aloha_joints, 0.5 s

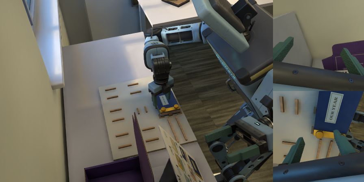R joints 104 32 -76 119 -99 101 153, 414 -108 881, 0 -1 -100, -93 -37 1, 68. L joints 49 63 42 136 -120 82 1, 430 464 1248, 99 7 -8, 3 -90 -44, 110. Torso joints 375. Base. Camera 693 872 1855, -12 -74 -66, -97 23 -8
[0.853, 1.105, 0.729, 2.375, -2.101, 1.434, 0.021, 1.00, 1.814, 0.563, -1.329, 2.085, -1.722, 1.770, 2.671, 0.62, 0.375, 0.000, 0.000, 0.000]

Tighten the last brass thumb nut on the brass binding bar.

[0.861, 1.116, 0.727, 2.371, -2.095, 1.434, 0.026, 1.00, 1.988, 0.659, -1.355, 2.074, -1.564, 1.751, 2.066, 0.87, 0.372, 0.000, 0.000, 0.000]
